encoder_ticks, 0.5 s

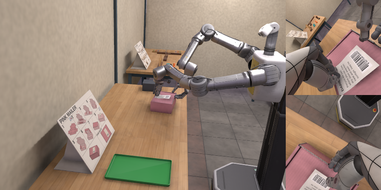R joints 113 32 -122 94 -82 44 82, 630 -48 118, 81 -4 -59, -58 3 -81, 21, tips 16 32 134, 25 70 135, 6 69 135, -12 71 131. L joints 73 20 -56 63 87 -61 -49, 765 -55 95, 21 -1 -98, 5 100 0, 0, tips 18 -47 132, 25 -55 135, 5 -52 134, -11 -53 130. Torso joints 687. Base. Camera 485 1757 784, 20 -91 -36, -97 -22 3
3331,2410,662,3115,1117,2549,2978,21,16,32,134,25,70,135,6,69,135,-12,71,131,2874,2278,1415,2768,3034,1349,1494,0,18,-47,132,25,-55,135,5,-52,134,-11,-53,130,687,0,0,2048

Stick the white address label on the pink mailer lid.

3372,2420,664,3186,1100,2553,3040,38,14,22,134,25,79,135,6,79,135,-12,80,131,2868,2308,1413,2840,3019,1341,1545,0,18,-45,132,26,-56,136,6,-54,135,-11,-54,131,686,0,0,2048
